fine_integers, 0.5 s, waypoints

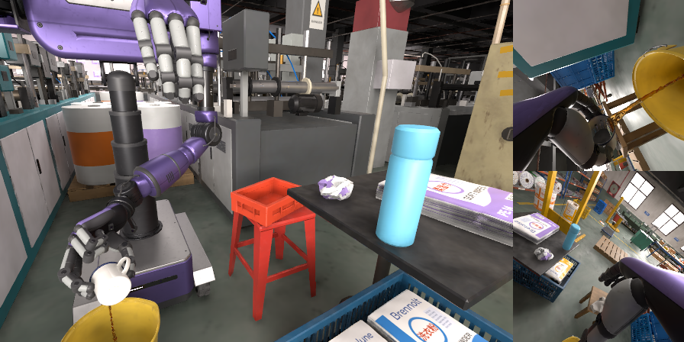R 650 129 984, 0 0 -100, 100 0 0, 168, tips 26 -18 216, 37 182 218, 7 183 219, -22 184 213, -49 181 180. L 608 -103 476, 91 25 -34, -27 96 -2, 73, tips 27 -31 218, 42 -130 220, 11 -130 220, -17 -75 98, -39 -73 89. Camera 1311 -7 993, -84 44 -31, 45 89 2
65017,12858,98354,-22219,-22202,-7,16800,2615,-1849,21619,3688,18233,21832,693,18309,21930,-2194,18379,21282,-4911,18071,18004,60820,-10344,47579,-2716,18967,1691,7298,2715,-3062,21772,4180,-12993,21960,1107,-12967,21951,-1724,-7476,9841,-3883,-7295,8915

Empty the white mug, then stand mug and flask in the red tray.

65020,12885,98345,-22221,-22207,-15,16800,2613,-1849,21619,3689,18233,21832,691,18310,21930,-2195,18379,21282,-4911,18071,18005,59495,-10861,47623,-1531,16034,1403,5802,2753,-5122,21484,4033,-11953,21770,1085,-11920,21691,-1746,-7514,9826,-3790,-7228,8917
